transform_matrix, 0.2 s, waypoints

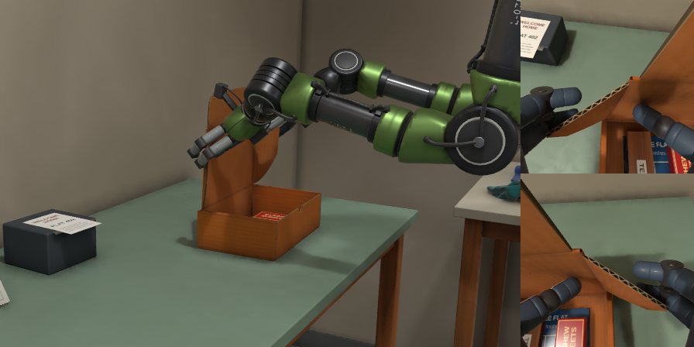R 649 -86 176, 74 6 -67, 8 -100 0, 47, tips 0 -33 130, 12 31 131, -12 31 131. L 639 160 177, 74 1 -67, 1 -100 0, 47, tips 0 32 130, 12 -31 130, -12 -32 131. Base. Camera -36 1316 455, 42 -88 -22, -90 -44 3
right matrix: 0.667 0.075 0.741 0.649 0.049 -0.997 0.058 -0.086 0.743 -0.002 -0.669 0.176; gripper: 0.047; thumb: 0.000 -0.033 0.130; index: 0.012 0.031 0.131; middle: -0.012 0.031 0.131
left matrix: 0.668 0.010 0.744 0.639 0.008 -1.000 0.006 0.160 0.744 0.001 -0.668 0.177; gripper: 0.047; thumb: 0.000 0.032 0.130; index: 0.012 -0.031 0.130; middle: -0.012 -0.032 0.131
base: 0.000 0.000 0.000

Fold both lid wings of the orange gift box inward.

right matrix: 0.669 0.058 0.741 0.643 0.037 -0.998 0.044 -0.085 0.743 -0.002 -0.670 0.175; gripper: 0.029; thumb: 0.000 -0.021 0.130; index: 0.012 0.019 0.131; middle: -0.012 0.031 0.132
left matrix: 0.669 0.036 0.743 0.633 0.025 -0.999 0.026 0.158 0.743 0.002 -0.669 0.177; gripper: 0.029; thumb: 0.000 0.021 0.130; index: 0.012 -0.020 0.130; middle: -0.012 -0.033 0.131
